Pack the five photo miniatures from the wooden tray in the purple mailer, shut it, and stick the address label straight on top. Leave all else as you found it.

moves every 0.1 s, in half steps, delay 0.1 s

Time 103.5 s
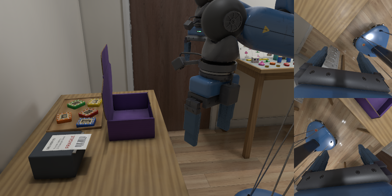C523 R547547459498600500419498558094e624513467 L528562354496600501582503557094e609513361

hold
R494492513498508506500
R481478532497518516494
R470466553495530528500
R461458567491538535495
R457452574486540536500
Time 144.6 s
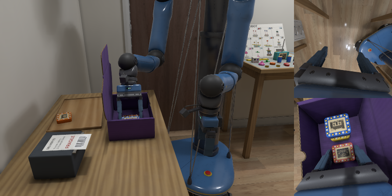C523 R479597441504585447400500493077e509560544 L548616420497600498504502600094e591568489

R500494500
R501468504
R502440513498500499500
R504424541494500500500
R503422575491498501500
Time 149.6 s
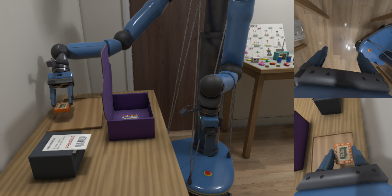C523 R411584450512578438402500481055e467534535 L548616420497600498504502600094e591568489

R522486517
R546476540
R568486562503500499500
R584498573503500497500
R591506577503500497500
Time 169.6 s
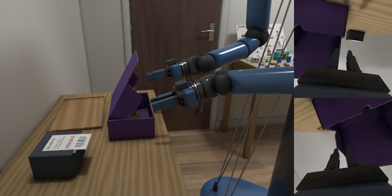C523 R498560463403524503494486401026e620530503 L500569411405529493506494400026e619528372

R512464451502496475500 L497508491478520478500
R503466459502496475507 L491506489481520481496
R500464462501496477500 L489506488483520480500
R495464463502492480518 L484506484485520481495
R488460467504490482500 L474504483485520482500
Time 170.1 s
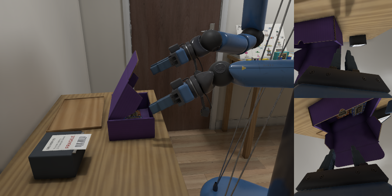C523 R501550449411546501493489401051e614531501 L499571407413549503483475405018e623527376

R484456472503490484500 L468504483487522483500
R483456474503490484500 L466502483488524484500
R483450469506488481507 L452502478487528483496
R481436462509488478500 L431504478487536483500
R474438462511490478500 L414506481487544483500
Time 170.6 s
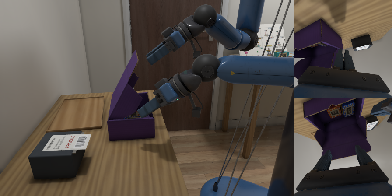C523 R498538440420560495502494400076e602531491 L489572402424564514458469415008e613530385

R466466470507494483500 L401510489486550485500
R466492481506496489500 L398516505487556487492
R481500494 L405522526490562493500
R496500501501500498500 L421528542490562497500
L442534549489560501500
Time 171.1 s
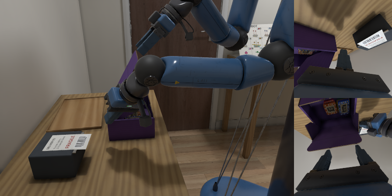C523 R490529433429571495508501400076e587528479 L463576401446575539419468450000e574528385

R504498501 L459540550491554501500
L481544538494540500500
L500544525496526501500
L506530513497512501500
L503510503
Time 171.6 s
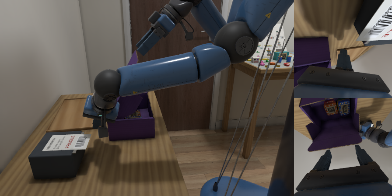C523 R491529434430571495508500400076e587528479 L453588413467578554406466492000e548517384

L503500499500500500500
hold
R500500500 L502500501
R493514502 L512500502
R487528502500498500500 L523500501500498500500
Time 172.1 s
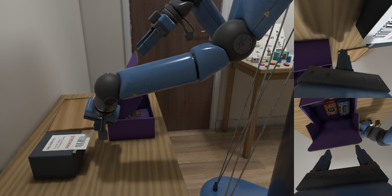C523 R491530434429571495508500400076e587528479 L454589413467578554406466492000e550518384

R489528501 L519500500
R497520501
R510518501
R516526503
R520530502
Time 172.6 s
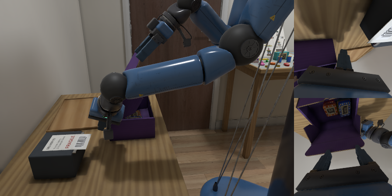C523 R491535434429570494509500400076e590529481 L457588413466578553407465492000e553519385

R522536503
R524544504
R524552504
R520560502
R512566502
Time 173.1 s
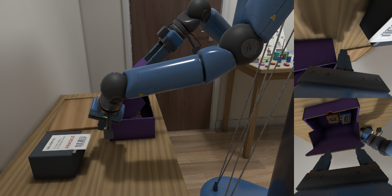C523 R499543435429570494509500400076e598531487 L457588413466577553407465491000e552519385

R500572500
R492568499
R484562499
R475556498 L504504501
R469546498500500500500
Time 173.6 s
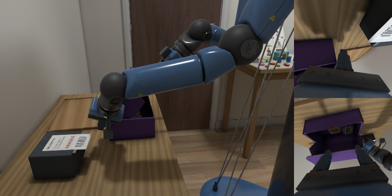C523 R499559435430571494509500400076e601531489 L456588413466578553407466491000e553520385

R467534498
R477520499
hold
R498502499
hold
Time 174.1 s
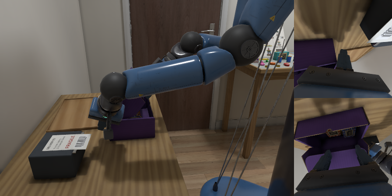C523 R493567434429571494509500400076e597531487 L457588413467578554406466491000e553520385

R500498500
R510478501
R521452500
R521434500
R518426502
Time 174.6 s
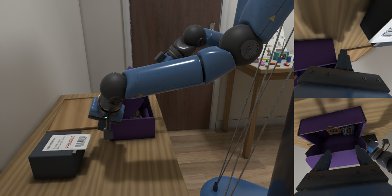C523 R496560435430571494509500400076e599531488 L457588413467578554406466491000e553520385

R518424502
R519426500503498499500
R506438494516482497500
R491454489533464494493
R480476483545450489500
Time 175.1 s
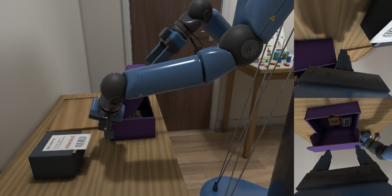C523 R499541434431572493519509402076e597531486 L457588413467578554406466492000e553520385

R475494481550442487487
R472500483550438487500
R473498481550434489489
R475494481548432488500
R475494481546434488500
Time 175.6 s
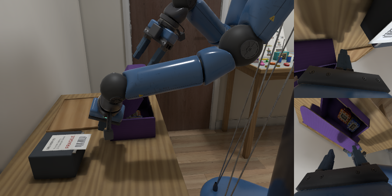C523 R492539429444583494570543442057e583527477 L457589413467578553406466492000e553520385

R477496480542434488500
R480498479538436487500
R485512482529452488500
R489524490518470491500
R495520496510484495500
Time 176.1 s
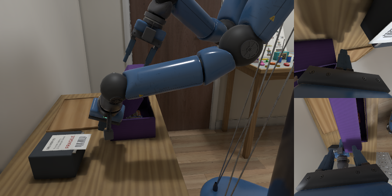C523 R486541423457590496590543503057e571521469 L457589413467578553406466492000e553520385

hold
hold
hold
hold
R506518500
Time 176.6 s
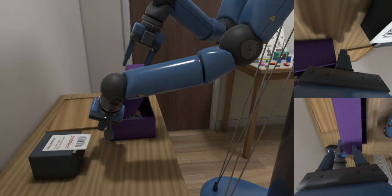C523 R486542423458591497590542508057e570520468 L457589413467578553406466492000e553520385

R514536502500498500500
R518542504
R522540503
R524538504
R524538504
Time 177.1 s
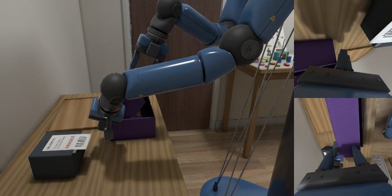C523 R490552424458591496590542509057e575523471 L457589413467578553406466492000e553520385

R516542501501500498500
R506544500500500494500
R500544500499500489500
R494544500500500485500
R485540500502500480500
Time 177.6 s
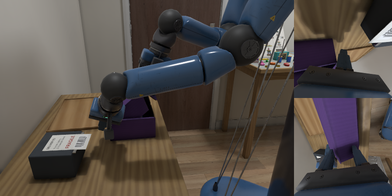C523 R493565424465594496593535509057e577524472 L457589413467578553406466492000e553520385

R484532499503500478500
R485528500
R490526499500500500500
R496516501499500504497
R497506501499500504496
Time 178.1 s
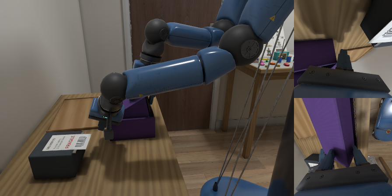C523 R490571424474597497596526509057e571521470 L457589413467578553406466491000e553520385

R497502501501500503508
hold
hold
hold
R498502499500500500490
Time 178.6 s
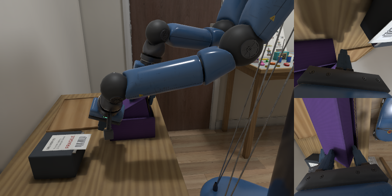C523 R490571424474596498596527509056e571521470 L457589413467578553406466492000e553520385

hold
hold
R503512503498500514500
R511524506499502523517
R517526506500502515500
R520524504499500502529
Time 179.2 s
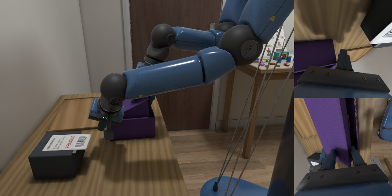C523 R491574424463593497593537509048e578524473 L457589413467578554406466492000e553520385

R522528503501500492500
R524532504502500486527
R515530500501500490500
R506530500
R504528501
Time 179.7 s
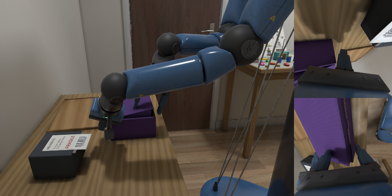C523 R495581425469595497594532509078e578525474 L457589413467578553406466492000e553520385

R504524501
R504516501
hold
hold
R502480501 L486474498
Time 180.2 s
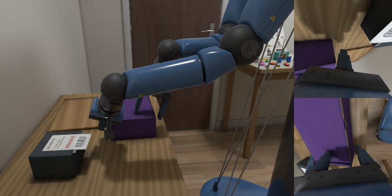C523 R496585425468595497594532509078e579525474 L457589413467578553406466492000e553520385

R500454506496502499496 L477450493497498503510
R492438525484508505500 L486448479488490517507
R485440548470512509482 L505460464480484529513
R469458564457516509500 L519478456476480536500
R453480573450520505479 L521494448472478541520
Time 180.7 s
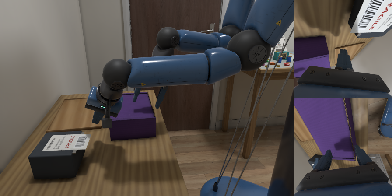C523 R493573432464592484593536497060e584528482 L455578407451577541414451488010e566526385

R439494571448520498500 L520504439470480541500
R427500565448520492488 L518504430468482540509
R423504563450520486500 L521506423467482538500
R430506561453520483500 L524508426469480532500
R447506552463516486500 L506514447477484524500
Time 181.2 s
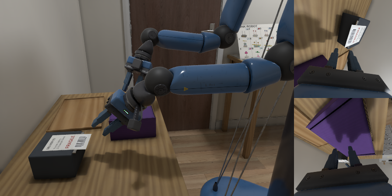C523 R477572449463580452592522467034e577527489 L461578390422562512437423493031e585530386

R464502539474510490500 L486520470487490515500
R483500522485506495500 L485514487
R494500506496502499500 L495506496
hold
hold
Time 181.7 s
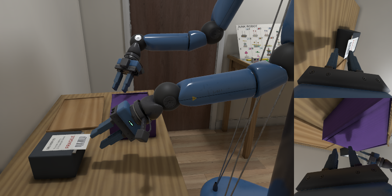C523 R468573458465571438589505456034e568523494 L460582382415553498447415498031e587531386

R503500499
hold
hold
R502500501 L499500502
hold
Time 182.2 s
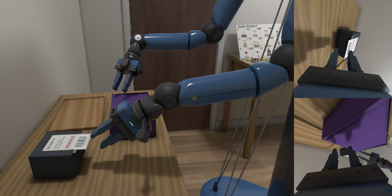C523 R468573458465571439589506456034e568523494 L460582382415553498447415498031e587531386

hold
hold
L477498499
L456500499500500500497
L450498499
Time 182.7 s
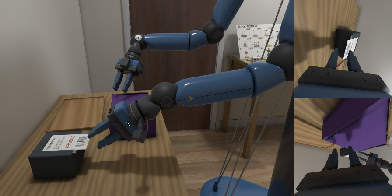C523 R468573458465571439589506456034e568523494 L455582382415553498447415498031e582530386

L456494499
L473480500500500500489
L494472500500500500472
hold
L506500500
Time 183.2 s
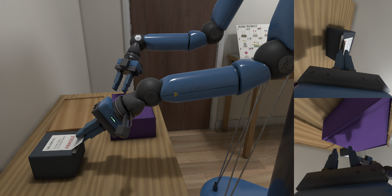C523 R468573458465571439589506456034e568523494 L449578382416553498447416498000e577529386

hold
hold
hold
R500500500
L502494501
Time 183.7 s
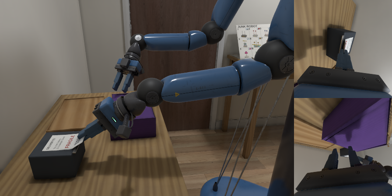C523 R468573458465571439589505456034e568523494 L449579382415553498447415498000e577529386

L498472499
L496450501
L496432501
L496424505
L509432524
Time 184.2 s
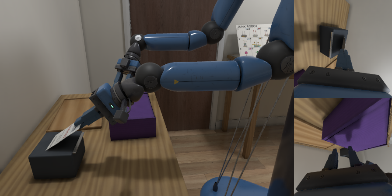C523 R468573458465571439589506456034e568523494 L448564382415553498447415498000e578529386

L525448546500498500500
L539474567
L551494582500498500500
L556502587499496502500
L554504587
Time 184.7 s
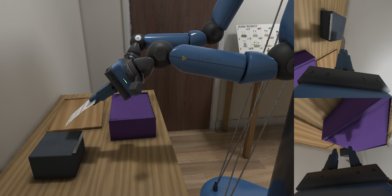C523 R468573458465571439589506456034e568523494 L458558399415553496447415497000e585530388

L554506587500498500500
L554506587
L552504586500498500500
L554504587
L554504587501498498500
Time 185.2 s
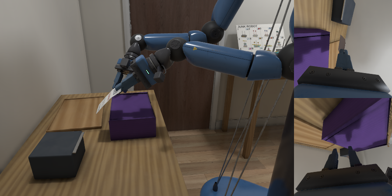C523 R468573458465571439589506456034e568523494 L474559426415553493448415496000e593531389

L551504582501498498500
L543502568502498501500
L532504550
L517502526
L504500508
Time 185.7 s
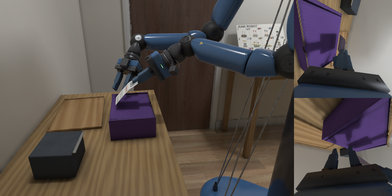C523 R468573458465571439589506456034e568523494 L484560442415553492448415495000e592531392

hold
hold
hold
L500516500
L500532500
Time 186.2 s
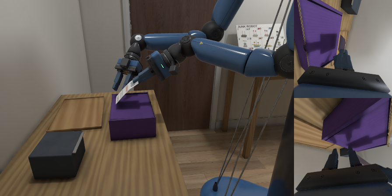C523 R468573458465571439589506456034e568523494 L484560442415553493447415495000e592531392

L504532499
L508526501
L516526501
R499500496 L521530500
R497504472 L519534500
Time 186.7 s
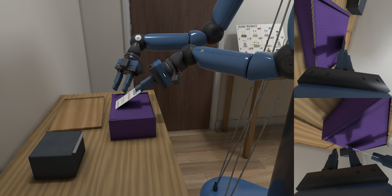C523 R468573458465571439589506456034e568523494 L487569443415553493447415495000e593531391

R491510444 L515536500
R487514429 L510536501
R487514424 L508534501
R491520443 L504518501
R496526467 L502504501
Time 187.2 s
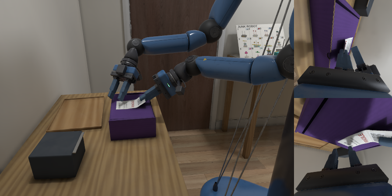C523 R465576441465571439590506456034e564521489 L490578443415553493447415495000e594531390

R500516487
hold
R509496499500502500500
R519488500
R530486503
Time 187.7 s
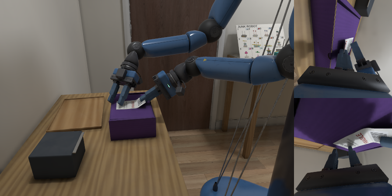C523 R467578439465571439589506455034e565521487 L490578443415553492447415495000e594531390

R542496505 L500498500500500500500
R532510504
R515518500 L500498500500500500514
R504514499 L498496499
L496494501
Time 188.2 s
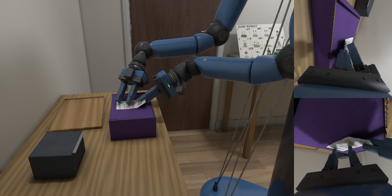C523 R473579439464570439589506455034e572524488 L490578443416553492447415495000e594531390

L494494500
L502496501
L517492499
L532484498500500500509
L538474481
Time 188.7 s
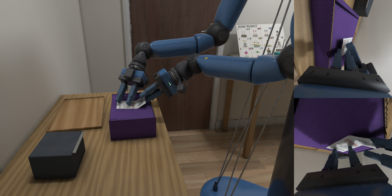C523 R473579439464570438589505455034e572524488 L492576443416553492447415495021e594531390

L535468457500500500511
L531462436
R502504501 L526460424500500500510
R510496501 L523460421
R524488504 L522460425499500502505
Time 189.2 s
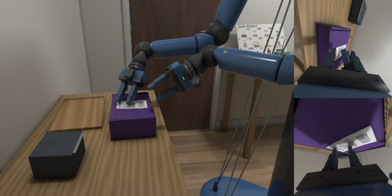C523 R474579439465571439589505455034e572525488 L501566428416553493447415495044e606530377

R541488505 L520466439
R553496505 L514476456
R539510502 L507486477
R518518502 L502496492
R504514501
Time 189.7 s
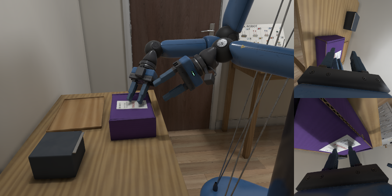C523 R484579440464571439589506455034e582528490 L506559415415553493448415495049e618528370

hold
hold
hold
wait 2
L497500501
L496502501
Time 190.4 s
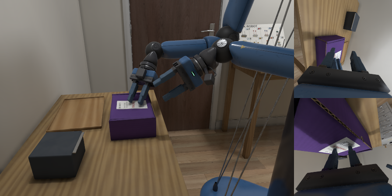C523 R484579440465571439589505455034e583528490 L506560415415553493448415495049e618527370

hold
L498500499
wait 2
R501480504500500500505
R505450510500500500519
R510428520
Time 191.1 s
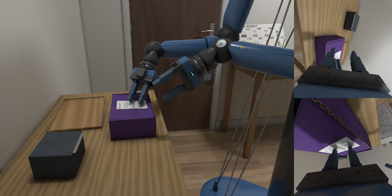C523 R484578441465571438589505455034e583528490 L505560415415553493448415495049e618528371

R518420529502500501530
R521418534
R521422532500498500518
R515436526
R509454518
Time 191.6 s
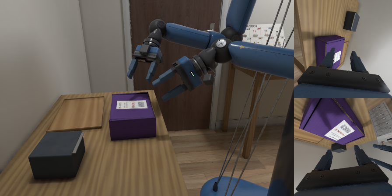C523 R489554449465571439589506455070e588529492 L505560415415553493448415495049e618528371

R505476510
hold
hold
hold
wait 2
R498500499
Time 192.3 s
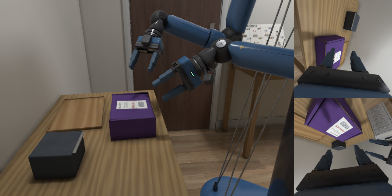C523 R490550451465571439589506456070e588529493 L505560415415553493448415495049e618528371

hold
hold
R500498500
hold
hold
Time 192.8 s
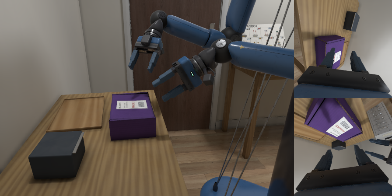C523 R490550451465571439589506456070e587529493 L505560415415553493448415495049e618528371

hold
hold
R500500500
hold
hold
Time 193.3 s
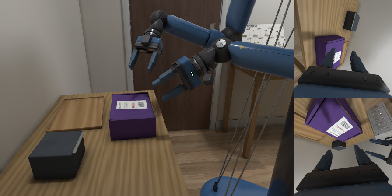C523 R490550451465571439589506456070e587529493 L505560415415553493448415495049e618528371

done
